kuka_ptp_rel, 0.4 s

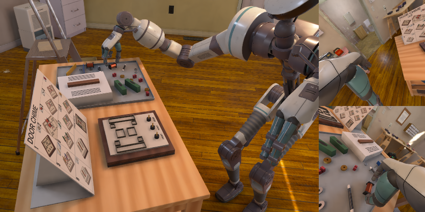R joints 22 50 55 97 68 -92 -28, 478 -783 45, 0 0 -100, 100 8 0, 31, tips 21 22 153, 22 94 154, 9 54 93. L joints 128 70 -65 129 76 -94 60, 617 291 294, 0 0 -100, -100 -9 0, 119, tips 22 14 152, 30 -130 154, 6 -130 154. Torso joints 315. Base. Camera 1180 472 732, -54 -62 -57, -78 63 5

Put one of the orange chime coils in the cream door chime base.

R: PTP_REL {A1 -0.27, A2 -0.72, A3 -0.36, A4 -0.12, A5 -0.36, A6 0.79, A7 -0.56}
R: GRIP(31.7)
